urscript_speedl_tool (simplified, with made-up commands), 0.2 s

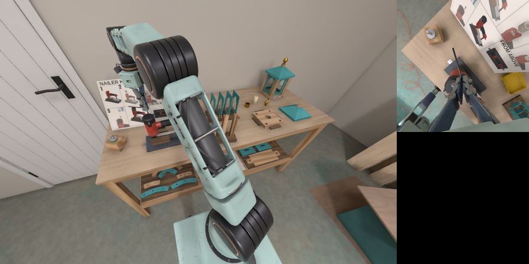R -262 386 540, 0 100 0, 14 0 99, 3. Base. Camera 617, 0 72 69, 100 0 0

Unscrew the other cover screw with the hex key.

speedl(in_tool([-0.002, 0.009, 0.003, 0.01, 0.00, 2.13]), a=5)
rq_move(255)
set_base([0.000, 0.000, 0.00])
